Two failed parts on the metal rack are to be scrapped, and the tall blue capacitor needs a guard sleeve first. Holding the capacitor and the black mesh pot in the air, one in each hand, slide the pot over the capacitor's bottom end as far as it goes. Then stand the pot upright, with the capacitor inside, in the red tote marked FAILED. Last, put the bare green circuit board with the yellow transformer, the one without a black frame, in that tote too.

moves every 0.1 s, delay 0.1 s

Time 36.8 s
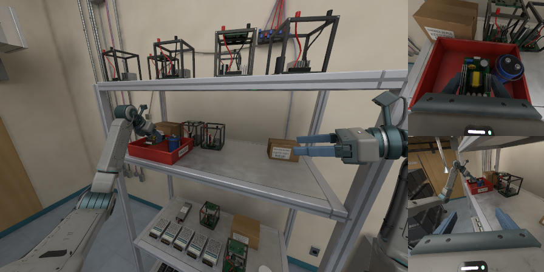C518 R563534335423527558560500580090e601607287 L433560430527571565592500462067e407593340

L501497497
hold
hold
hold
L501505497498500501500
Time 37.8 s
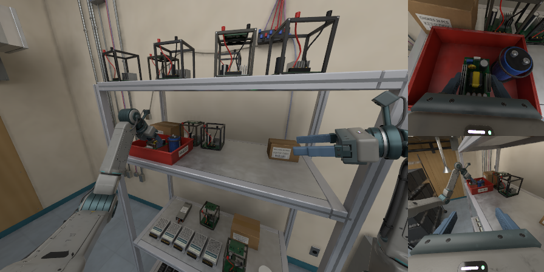C518 R563534335423527558560500580090e601607287 L433570429524578557592500461067e409596340

L501524496492500504500
L500519496494500503500
L500514496495500502500
L500511497496500502500
L500510497
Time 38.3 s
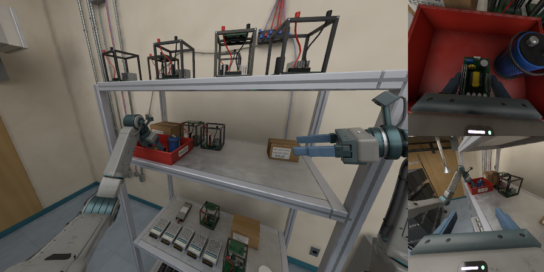C517 R563534335423527558560500580090e601607287 L432579429521583551592500462068e410599340

L501508499
hold
L501505500497500501517
L501504500
L501504499
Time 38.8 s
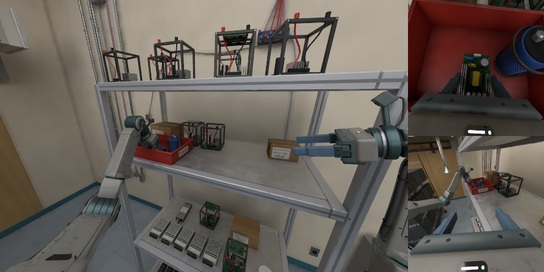C517 R563534336423527558560500580090e601607288 L432580429521584549592500462067e411599341

L501503499498500501500
hold
hold
hold
hold
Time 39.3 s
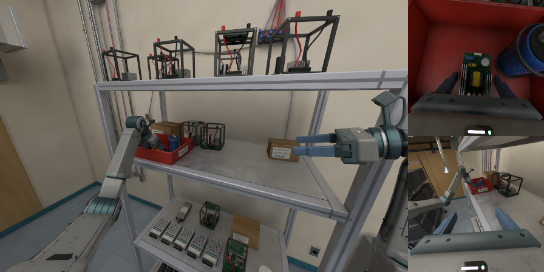C518 R563534335423527558560500580090e601607287 L433582429520586548592500462085e412599340

hold
hold
hold
hold
hold
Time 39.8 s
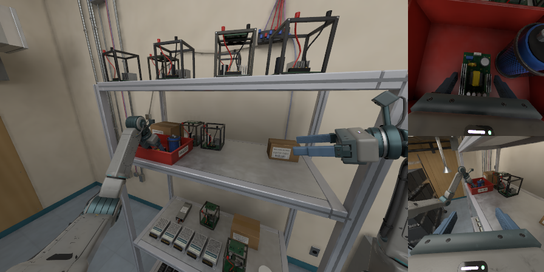C518 R563534336423527558560500580090e601607287 L433581429520586548592500462085e412599340

hold
L500498497
hold
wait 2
L500493499502500499500
L501486499504500498500
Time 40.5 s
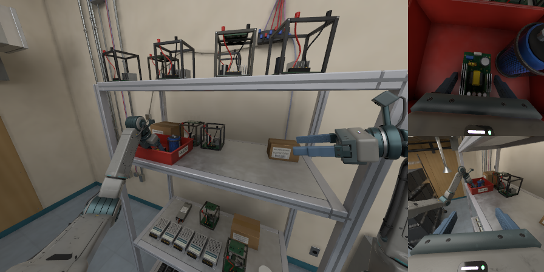C518 R563534335423527558560500580090e601607287 L432581429520585548592500462085e411599340

L501474499507500497500
L501465497510499496500
L500458491513496496500
L499455483514493496500
L500456475514490497500
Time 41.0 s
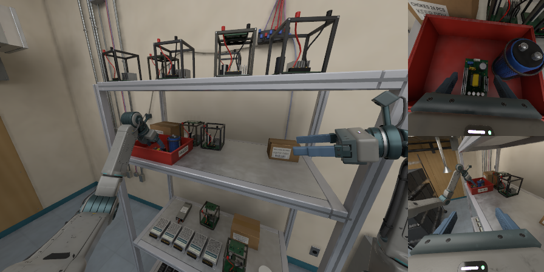C518 R563534335423527558560500580090e601607287 L432570428522578559593500464085e407597339

L501458469514488497500
L503462466514487496500
L504466466513487496500
L504472471511490496500
L504479478509493497500
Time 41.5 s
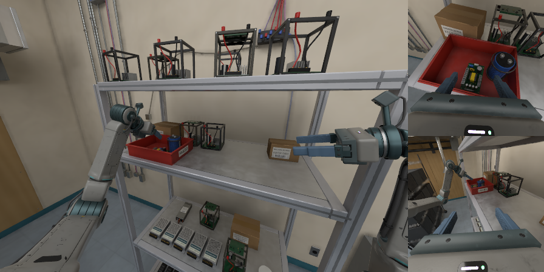C517 R563534336423527558560500580090e601607287 L433553416514563577598501482085e400597336

L502487486505496498500
hold
hold
hold
hold
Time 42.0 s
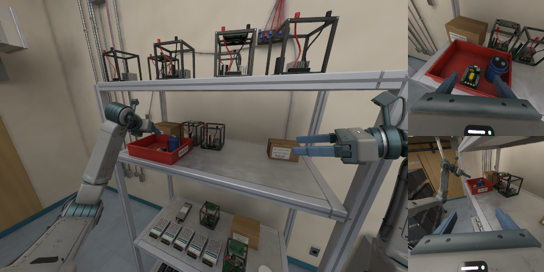C517 R563534336423527558560500580090e601607287 L433549411511558581599500487085e399597335

hold
hold
hold
hold
hold
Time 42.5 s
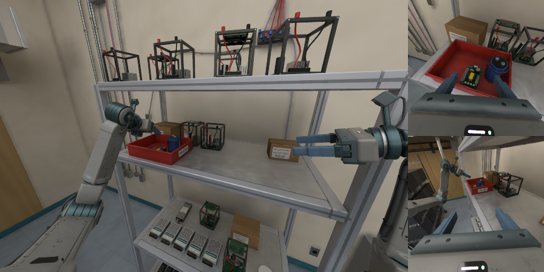C517 R563534336423527558560500580090e601607287 L433549411511558581599500486085e399597335

hold
hold
hold
hold
hold
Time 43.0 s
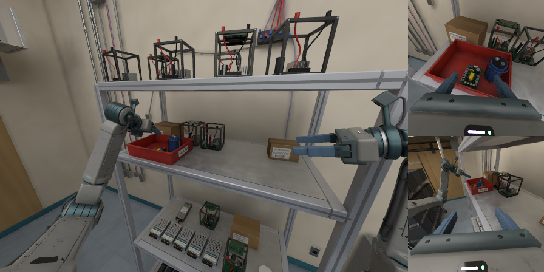C517 R563534336423527558560500580090e601607287 L433549411511558581599500486085e399597335

done
